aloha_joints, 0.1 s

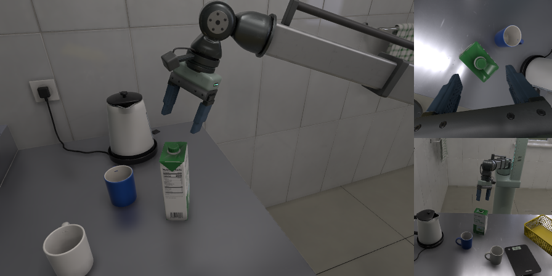R joints -75 107 218 251 0 -86 123, 313 968 281, 9 34 -93, 73 61 30, 75. Camera -221 1073 539, 83 -26 -50, -30 -95 -1
[-1.305, 1.869, 0.218, 0.251, 0.002, -1.504, 2.151, 0.80]

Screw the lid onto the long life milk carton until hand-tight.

[-1.307, 1.878, 0.211, 0.243, -0.004, -1.457, 2.150, 0.80]
